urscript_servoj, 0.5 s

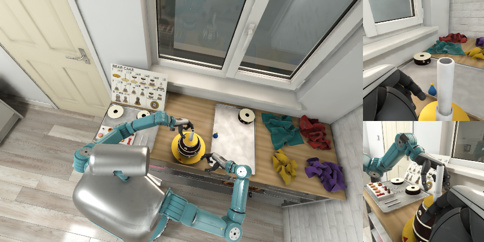R joints 14 66 13 111 124 -84 -8, 364 -292 224, -38 54 -75, 72 69 13, 32, tips 15 14 124, 15 79 125, 6 44 74. L joints 65 4 -48 97 46 -75 57, 506 -128 208, -20 -56 -80, -93 36 -3, 36, tips 15 -12 124, 15 -82 125, 6 -44 75. Torso joints 259. Base. Camera -2 -239 1263, 47 15 -87, 42 -90 7
servoj([0.2437, 1.1457, 0.2312, 1.9409, 2.1559, -1.4703, -0.1330]) # right
rq_move(170) # right
set_thumb([0.015, 0.014, 0.124]) # right
set_index([0.015, 0.079, 0.125]) # right
set_middle([0.006, 0.044, 0.074]) # right
servoj([1.1432, 0.0705, -0.8436, 1.6967, 0.8001, -1.3081, 0.9925]) # left
rq_move(160) # left
set_thumb([0.015, -0.012, 0.124]) # left
set_index([0.015, -0.082, 0.125]) # left
set_middle([0.006, -0.044, 0.075]) # left
set_torso([0.259])
set_base([0.000, 0.000, 0.0000])

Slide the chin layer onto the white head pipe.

servoj([0.2457, 1.1466, 0.2289, 1.9433, 2.1553, -1.4684, -0.1306]) # right
rq_move(169) # right
set_index([0.015, 0.080, 0.125]) # right
set_middle([0.006, 0.044, 0.075]) # right
servoj([1.1419, 0.0721, -0.8424, 1.6986, 0.8010, -1.3080, 0.9919]) # left
rq_move(170) # left
set_thumb([0.015, -0.015, 0.124]) # left
set_index([0.015, -0.080, 0.125]) # left
set_middle([0.006, -0.044, 0.074]) # left
set_base([0.002, 0.043, 0.0000])
